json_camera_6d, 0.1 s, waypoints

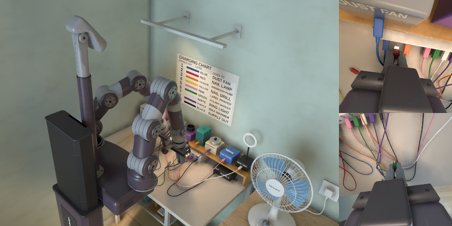R 60 239 1621, 9 76 65, 72 40 -56, 9. L -19 182 1887, 17 72 67, 72 38 -58, 15. Base. Camera 1154, 4 -86 -51
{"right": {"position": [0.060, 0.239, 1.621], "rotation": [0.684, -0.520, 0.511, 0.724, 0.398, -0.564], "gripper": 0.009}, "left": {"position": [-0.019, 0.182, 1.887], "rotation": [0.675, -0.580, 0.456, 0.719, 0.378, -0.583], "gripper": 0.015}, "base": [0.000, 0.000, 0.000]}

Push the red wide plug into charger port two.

{"right": {"position": [0.059, 0.239, 1.621], "rotation": [0.681, -0.519, 0.517, 0.728, 0.400, -0.557], "gripper": 0.000}, "left": {"position": [-0.016, 0.182, 1.891], "rotation": [0.675, -0.581, 0.455, 0.719, 0.377, -0.584], "gripper": 0.000}, "base": [0.000, 0.000, 0.000]}
